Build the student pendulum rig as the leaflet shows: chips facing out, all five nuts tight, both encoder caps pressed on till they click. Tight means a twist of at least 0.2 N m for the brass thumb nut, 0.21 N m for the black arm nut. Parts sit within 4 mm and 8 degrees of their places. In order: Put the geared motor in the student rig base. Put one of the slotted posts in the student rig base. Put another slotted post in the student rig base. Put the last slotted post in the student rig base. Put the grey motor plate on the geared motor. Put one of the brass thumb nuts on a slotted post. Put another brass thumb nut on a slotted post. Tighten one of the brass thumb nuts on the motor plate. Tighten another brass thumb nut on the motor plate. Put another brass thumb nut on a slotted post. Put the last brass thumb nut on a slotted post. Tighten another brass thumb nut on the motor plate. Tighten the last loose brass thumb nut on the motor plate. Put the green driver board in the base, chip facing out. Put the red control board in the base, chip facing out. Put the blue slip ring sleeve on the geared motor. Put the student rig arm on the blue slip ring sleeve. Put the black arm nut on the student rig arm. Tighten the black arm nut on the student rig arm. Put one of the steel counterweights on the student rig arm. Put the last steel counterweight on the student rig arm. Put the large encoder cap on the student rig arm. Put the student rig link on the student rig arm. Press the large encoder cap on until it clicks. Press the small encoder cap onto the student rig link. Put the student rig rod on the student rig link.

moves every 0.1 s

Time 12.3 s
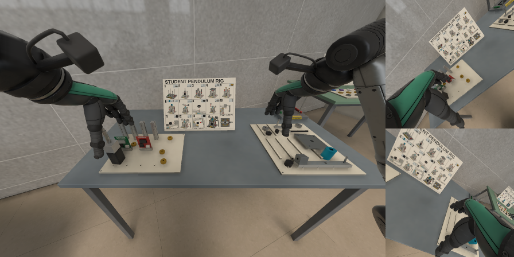C535 R563552332501600501510499599096t515488623i521606624m504606625r487607622l472604602e595568265 L454545307500600499490499400096t515512623i521394624m504394625r487393622l472396602e389551268 E506521

hold
R492501500500500501500e501498500 L500502507500500499500e496497495
R481503500500501503500e504494501 L500507519500500496500e490493489
R468506501501502504500e504491502 L499512533499500494500e488493487
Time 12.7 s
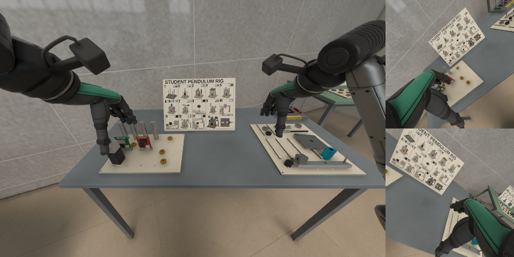C535 R557553332498600501511499599096t515488623i521606624m504606625r487607622l472604602e595566265 L454547313503600498490499401096t515512623i521394624m504394625r487393622l472396602e387550266 E506521

R457509501501503506500e502489505 L499516543499500492500e495501493
R450509501501503507500e499486507 L499518550500499490500e502509499
R448511501501503507500e495488510 L499520553500499490500e506514504
R448510502502503508500e485496512 L500520553500499490500
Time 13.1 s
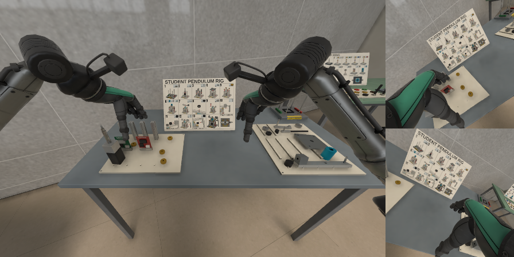C535 R536557333489599503515499599096t515488623i521606624m504606625r487607622l472604602e594561268 L455555333516599497491498400096t515512623i521394624m504394625r487393622l472396602e387552266 E506521

R448511502501503508500e476505514 L500520553500499490500e515518512
R447510501501503508500 L499520553500500490500e519518514
R447511501502503508500 L499521554500500490500
R447510501502503508500 L500520553500499490500
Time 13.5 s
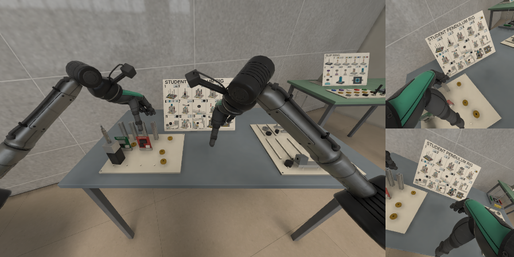C535 R513562334478597506520499598096t515488623i521606624m504606625r487607622l472604602e583564274 L455563356530595495490498401096t515512623i521394624m504394625r487393622l472396602e395559272 E506521

R447511501501503507500 L500520551500499490500
R447510501501503507500e472499510 L500518545500499491500
R447510501502503508500e480488511 L500515537500499493500
R449510501502503508500e484480512 L500509524501499496500
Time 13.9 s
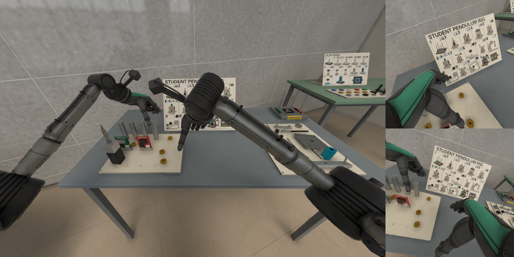C535 R490566334468594508524500597096t515488623i521606624m504606625r487607622l472604602e571563278 L455570373541591494491497400096t515512623i521394624m504394625r487393622l472396602e404561279 E506521

R450510501502503507500e479484510
R456508501501503506500e475493506
R464507500501502506500e476500503
R477504500 L500500500
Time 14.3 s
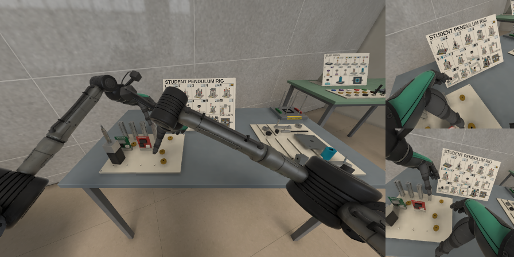C535 R472570335461591511527501596096t515488623i521606624m504606625r487607622l472604602e561559281 L455570374542591495491498400096t515512623i521394624m504394625r487393622l472396602e406561280 E506521

R491502500501501502500
hold
hold
hold
R500499500
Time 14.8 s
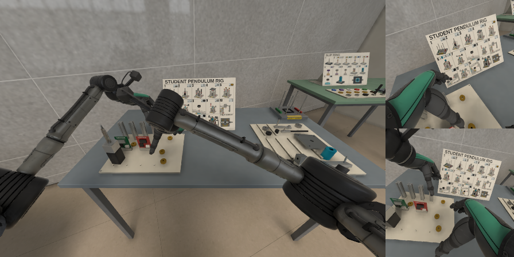C535 R471570335460591512528500596096t515488623i521606624m504606625r487607622l472604602e559559281 L455570374541591495491498400096t515512623i521394624m504394625r487393622l472396602e406561280 E506521

hold
Rr500498500
Ri501500500m501500500r500475500l501490505
Ri502500500m502500500r501445484l504460505
Ri502500500r502442458l507438483
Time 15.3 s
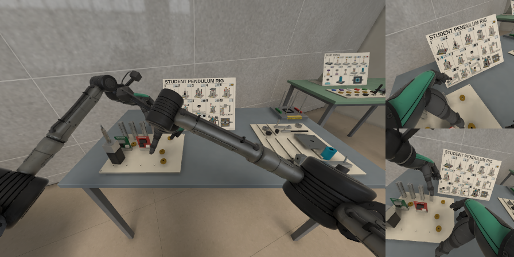C535 R471570335460591512528500596096t515488623i523605624m505606625r488563614l475575610e559559281 L455571374541591495491498400096t515512623i521394624m504394625r487393622l472396602e406561280 E506521

Rr502464447l506449456
Rr501489464l503477457
Rr501499486l500498475
Rr501500496l500501494
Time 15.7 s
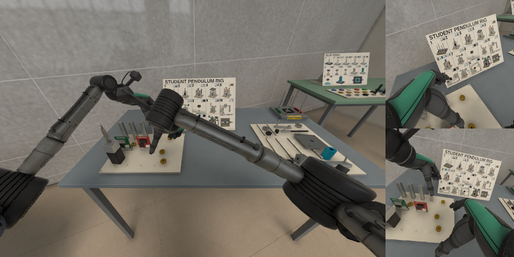C535 R471570335460591512528500596096t515488623i523606624m506606625r490540568l478538562e559559281 L455571374541591495491498400096t515512623i521394624m504394625r487393622l472396602e406561280 E506521

Rl501500498
Rr500500499l501500498 Li499500500m500508500r500502501
Li497500500m500530494r500525500l501510505
Li495500500m501553474r501555484l504540505
Rl500501499 Li495500500m502550454r502559458l507562483
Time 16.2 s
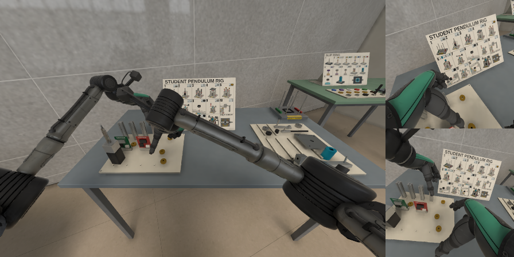C535 R471570335460591512528500596096t515488623i523606624m506606625r490540566l479538560e559559281 L455571374541591495491498400086t515512623i518395624m505428617r488423620l473411609e406561280 E506521

Lm502529458r502537446l506551456
Lm501509476r501511463l503523457
Ll500502475
Lm500500498l500499494
